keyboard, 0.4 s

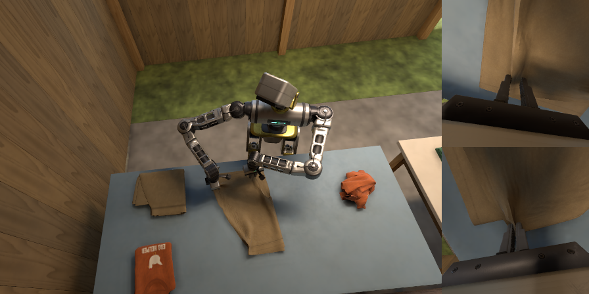R -127 1410 585, -1 100 0, 22 0 -98, 6. L 96 1404 645, 0 100 -1, -97 0 -25, 21. Base. Camera 1426, -6 85 52, 100 6 0

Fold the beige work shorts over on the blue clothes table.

L> f1 w1 x8
